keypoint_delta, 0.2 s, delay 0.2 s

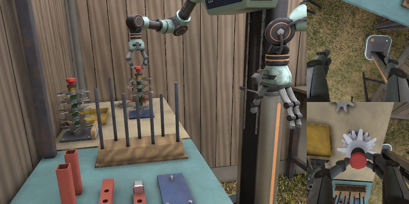R -94 141 1323, 0 100 1, 97 0 25, 34, tips 0 -27 145, 12 24 146, -12 25 146. L 337 233 667, 0 100 0, -36 0 93, 126, tips 0 75 145, 12 -74 147, -12 -74 147. Base. Camera 422, -1 25 97, 100 5 0

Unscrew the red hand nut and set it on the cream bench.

R500495500514500504485500498t500525491i500482494m500480493 L500500500 B500500500
